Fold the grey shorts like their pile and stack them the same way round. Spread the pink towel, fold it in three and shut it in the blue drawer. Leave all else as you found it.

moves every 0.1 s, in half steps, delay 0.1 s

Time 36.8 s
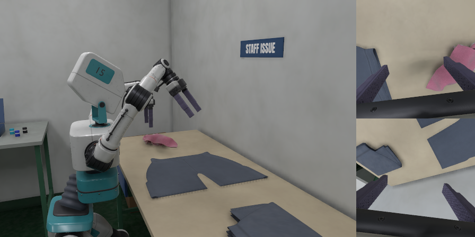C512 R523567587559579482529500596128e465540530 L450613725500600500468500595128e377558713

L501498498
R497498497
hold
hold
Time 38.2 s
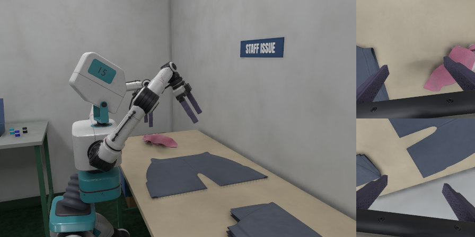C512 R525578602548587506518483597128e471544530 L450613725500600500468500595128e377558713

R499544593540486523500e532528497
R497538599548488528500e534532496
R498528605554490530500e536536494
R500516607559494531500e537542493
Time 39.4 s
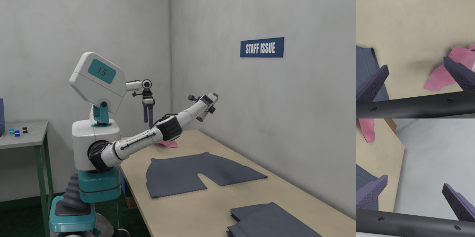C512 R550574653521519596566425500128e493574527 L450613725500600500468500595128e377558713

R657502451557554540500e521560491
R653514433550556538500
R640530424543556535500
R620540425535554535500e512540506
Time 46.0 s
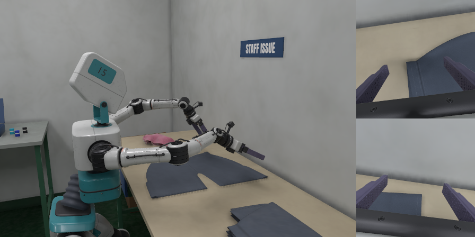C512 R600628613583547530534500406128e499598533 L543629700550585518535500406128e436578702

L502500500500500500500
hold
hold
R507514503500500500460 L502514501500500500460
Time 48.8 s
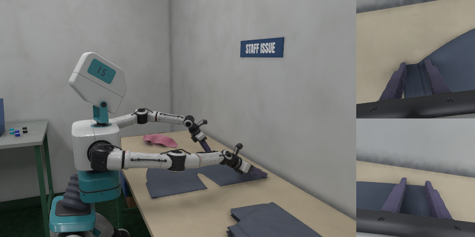C512 R613657617583546531534500406042e497614553 L551658705550585519535500406043e443594700

R499508504499500502490 L501510496499500502490
R498506509 L502508491
hold
R499506502 L501508496
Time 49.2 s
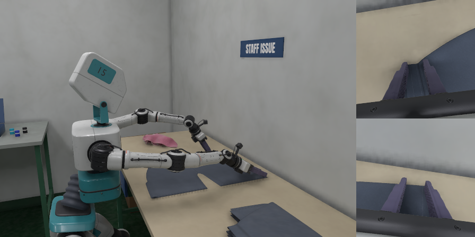C512 R612657619583547530534500406033e497614554 L551658704550585519535500406033e443594699

L501508498500500500497
hold
hold
hold
R497506505500500500490 L503508495498500500490
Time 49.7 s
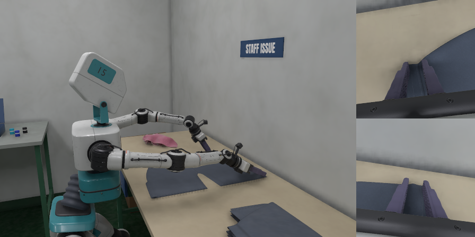C512 R612657619583547530534500406033e497614554 L551658703550585519535500406030e443593699

R496506509 L504508491498500500490
hold
hold
R500506500500500502497 L500508498
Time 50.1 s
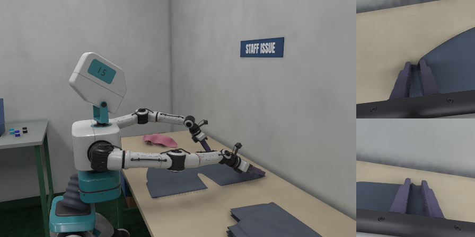C512 R612657620583546531535500406023e497614554 L551658702550584519535500406020e443594699

hold
hold
L500508498500500502503
hold
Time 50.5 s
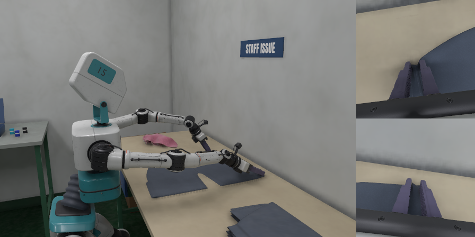C512 R612657620583546531535500406020e497614554 L551658702550584519535500406020e443594699

hold
R500506498499500502503
hold
L500508500498500500497
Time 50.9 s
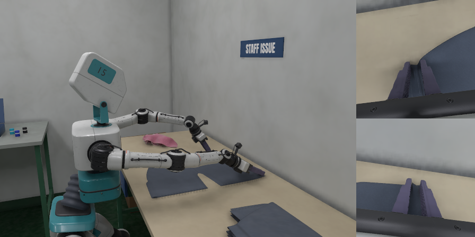C512 R612657620583547531535500406020e497614554 L551658702550584519535501406024e444593698

R502506500500500500497
L500508500499502502496
L500508500500502502509
R500506498499500502509
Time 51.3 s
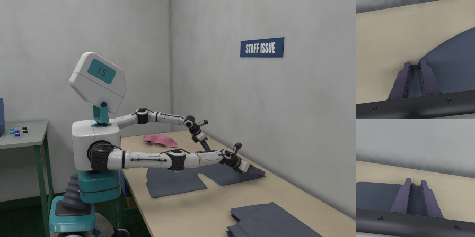C512 R612657620583546531535500406023e497614554 L551658702550585518534500406024e444594698

hold
hold
R500506500500502500500
R500506502500502500490 L500508498498500500490
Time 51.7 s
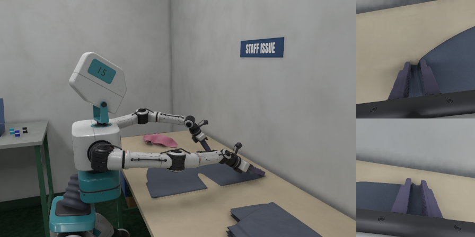C512 R612657620583547531535500406022e497614554 L551658702550585519534501406023e444594698

R497506505 L501508494
R497506507 L503508493
L503508493
hold
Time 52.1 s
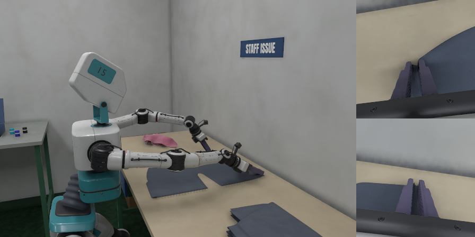C512 R611657621583546530534500406013e496614555 L552658701550584518534500406013e444594698

hold
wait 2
R497506505500500502494 L501508496500500502494
R496506509500500502494 L502508491500500502494
R497506507498500500494 L503508493498500500494
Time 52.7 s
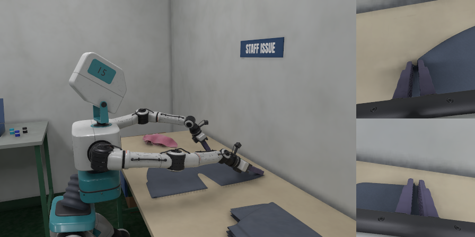C512 R611657622583546530534500406010e496614556 L552658700550585519534501406013e444594698

R500506502498500500495
R500506500500500502495 L500508498499500502495
R500506500 L500508498500500502495
L501508498500500500495
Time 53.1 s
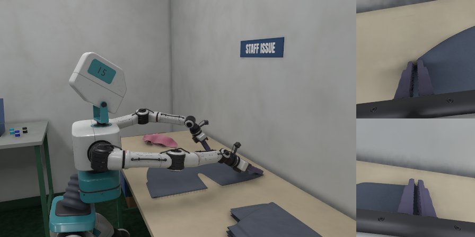C512 R611657622583547530534500406008e496614556 L552658700550585518534500406010e444594697

hold
L500508500
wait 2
L500508500500500502490
hold
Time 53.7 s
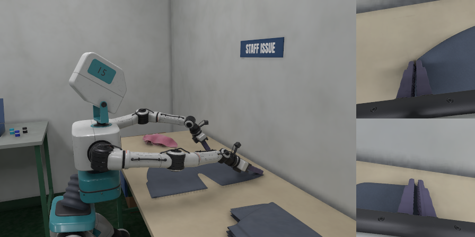C512 R611657622583547530534500406008e496614556 L552658700550584518534500406005e444594698

hold
R500478498500500500500 L500490500500500498500
R498450499 L498472499501500496500
R493438496500500498500 L496462499501500496500
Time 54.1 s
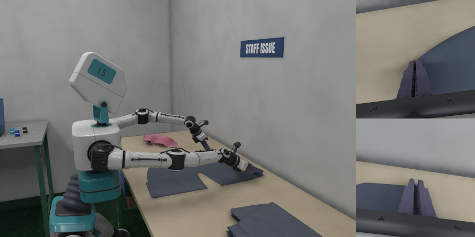C512 R611654622583546530534500406008e497612554 L552657700551584518534500406004e443592699

R489440496 L494462499503500495500e486474509
R488444494501500498500 L491466498503500495500e484470510
R484444493 L489466496501500496500
R481446490 L487468497501500496500
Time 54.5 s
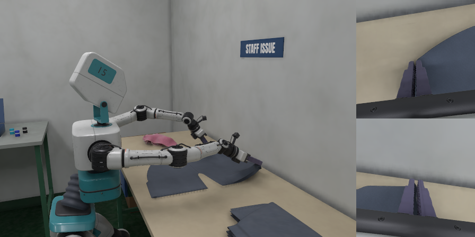C512 R608641621584545531534500406008e499605546 L550648699554582520534500406004e440587701

R479448490500500498500e502466467 L486468495503500495500
R475448491 L485468495503498495500
R471450490501500498500 L482470494501500496500
R469452489 L480470494501500494500
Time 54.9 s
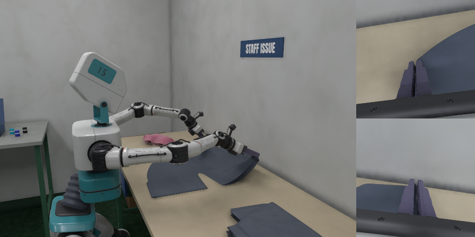C512 R603629619584544531535500406008e499599538 L547641698557579521534500406004e435583704

R470456486 L480472494503500493500
R482472492 L489482496
R495492497500500500500 L498496499
hold
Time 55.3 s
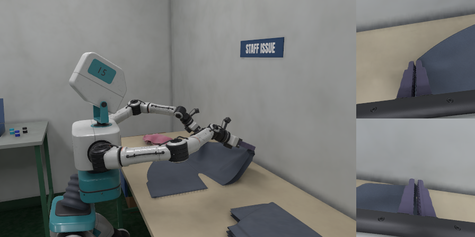C512 R598621617585543531535500406008e499595533 L544636697560577522534500406004e432581706

hold
hold
R487484497500500498500 L495494497501500498500
R473468492 L489490496501500496500
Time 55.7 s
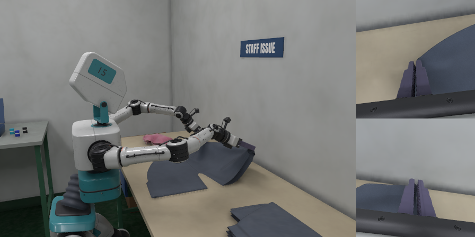C512 R597620617585543531535500406008e499595532 L544636697561576522534500406004e432580707

R464454486501500498500 L485484495503500493500
R459450483501500498500 L485484495503500493500
R453448482501500496500 L485482495503498493500
R446448482501500496500 L482482494503500493500
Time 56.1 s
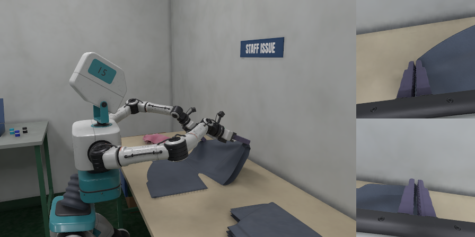C512 R587609613586540532535500406008e497590524 L540633696565573524535500406004e428579709

R444452478 L482482492504500491500
R441456477501502498500 L482482494504500491500
R442462479501502498500 L482482494503500493500
R446468480501500498500 L484484493503500493500e481488507
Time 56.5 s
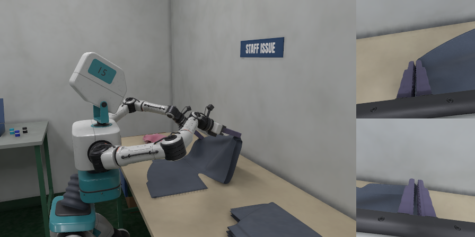C512 R574599609587537532534500406008e495586516 L536629694569568525534500406004e423577712

R450472481501500498500e487484470 L486484495503500493500
R459478483500500498500e489484478 L489488496503500495500
R478488493e493490489 L494494499
R493498497
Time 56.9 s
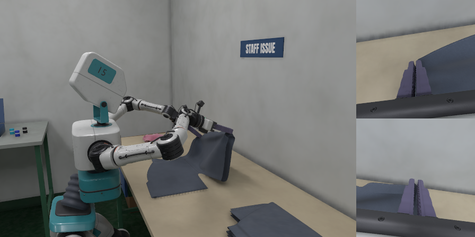C512 R566595605588536532535500406008e492584511 L534626693572564526534500406004e421576713

hold
hold
hold
hold
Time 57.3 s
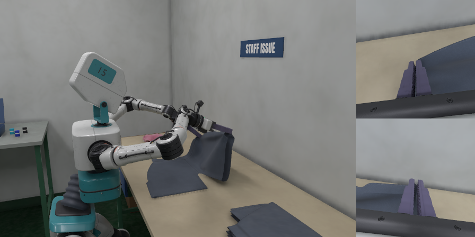C512 R565595605587536532535500406008e492584511 L534626693572564526534500406004e420576713

B499500500
B494500500
B482500499
L498498499500498498500 B468500499
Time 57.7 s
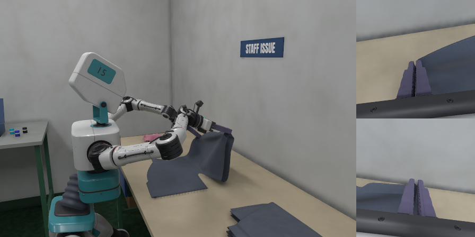C512 R563595604587536532534500406008e489584510 L531627692571565526534500406004e417576712

B456500499
B448500500
B443500499
B442500499
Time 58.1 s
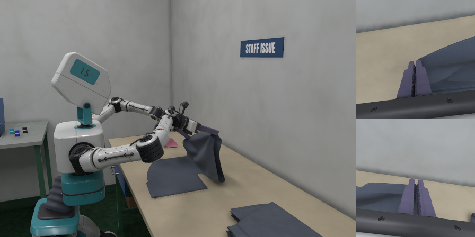C512 R541595597588536532534500406008e468584502 L510626684572564526534500406004e397576704

B445500499
L500500502 B452500499
B463500499
B476500500
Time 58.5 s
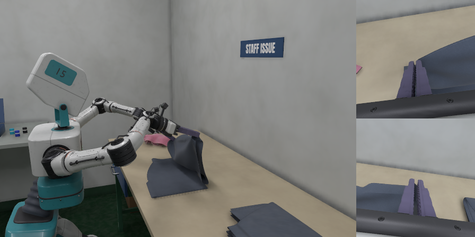C512 R522595589588536532534500406008e450584496 L491626678572564526534500406004e380576699

B489500500
hold
hold
hold
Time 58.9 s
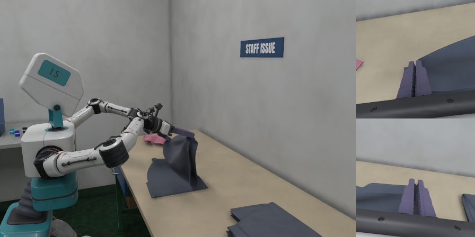C512 R518595588588536532534500406008e444584494 L487626676572564526534500406004e373576697

hold
hold
hold
hold
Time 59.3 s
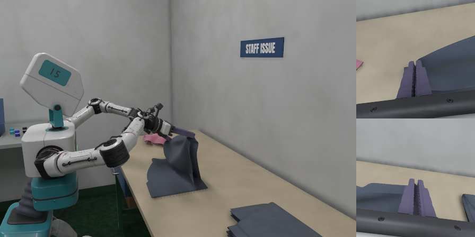C512 R518595588588536532534500406008e444584494 L487626676572564526534500406004e374576697

hold
hold
hold
hold
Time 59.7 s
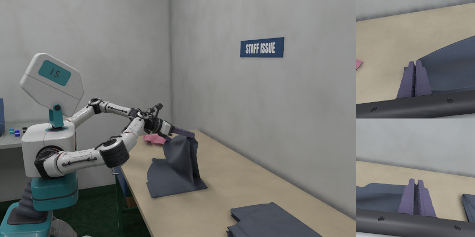C512 R518595588588536532534500406008e444584494 L487626676572564526534500406004e374576697

hold
hold
hold
hold
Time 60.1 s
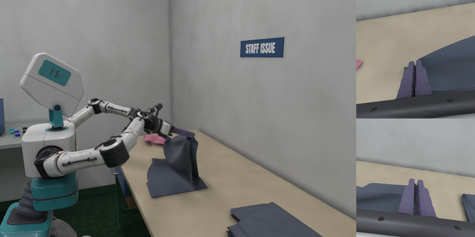C512 R518595588588536532534500406008e444584494 L487626676572564526534500406004e374576697

hold
R486510495501500498500 L496504499501500496500
R471520490503500493500 L491508498503500493500
R462524486502500491500 L489512496504500491500
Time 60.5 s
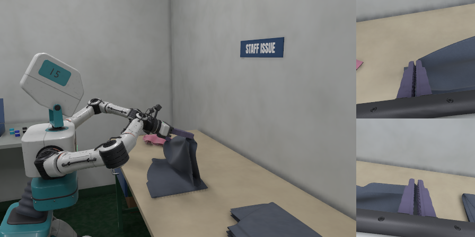C512 R516596587588535532534500406008e444584493 L486627676573563526534500406004e373576697

R459528483503500493500 L489514496504500489500
R457532483504500491500 L487516497506498488500
R455536484504500489500 L486514495505498486500
R455540482504500489500 L486516495505500486500
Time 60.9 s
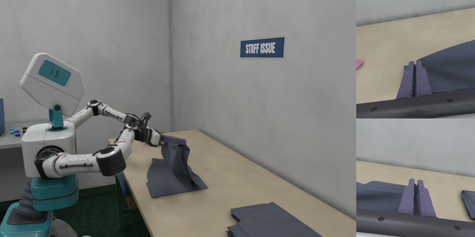C512 R505604584591526533535500406008e442591486 L483630675579554529535500406004e371580700

R455542482504502491500 L486518495505500486500
R455546484504502489500 L486520495505500485500
R457550483504500489500 L486520495507500484500
R459554485504500489500 L489520496507500484500
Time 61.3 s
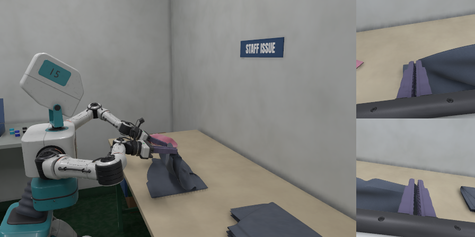C512 R496613580592518534534500406008e441596483 L481634674584544531534500406004e370584702

R464554486504500489500 L489522496505500485500
R469556489504500489500e500538500 L491524498505500486500e503518503
R471558490504500489500e501538504 L493522497505498486500e507524503
R473558492504500489500 L493520497505498486500e509534502
